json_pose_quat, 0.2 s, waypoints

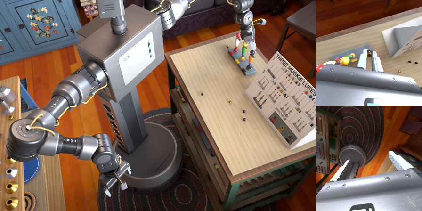R 366 -430 241, 0 0 -100, 0 -100 0, 110. L 405 632 217, 36 19 -91, 47 -88 1, 15. Base. Camera 857 -604 1355, -44 41 -80, 76 64 -9
{"right": {"position": [0.366, -0.430, 0.241], "rotation": [0.000, 1.000, 0.000, 0.000], "gripper": 0.110}, "left": {"position": [0.405, 0.632, 0.217], "rotation": [0.048, -0.949, -0.239, -0.202], "gripper": 0.015}, "base": [0.000, 0.000, 0.000]}

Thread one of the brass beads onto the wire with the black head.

{"left": {"position": [0.405, 0.632, 0.209], "gripper": 0.012}}
